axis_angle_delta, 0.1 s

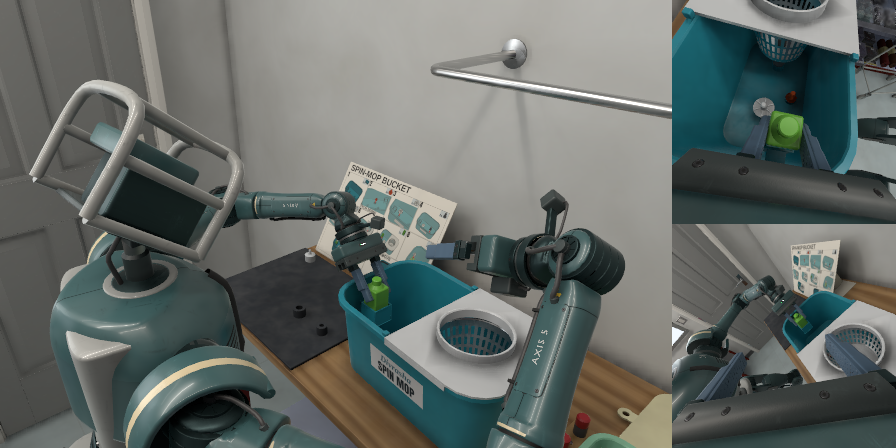R 461 -202 416, 3 89 -46, 89 -23 -39, 110. L 494 85 179, 8 -65 -76, -99 -12 0, 39. Base. Camera -22 -684 810, 43 78 -45, 87 -48 -2

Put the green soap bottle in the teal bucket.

right position: 0.0 0.0 0.0
left gripper: 4.9
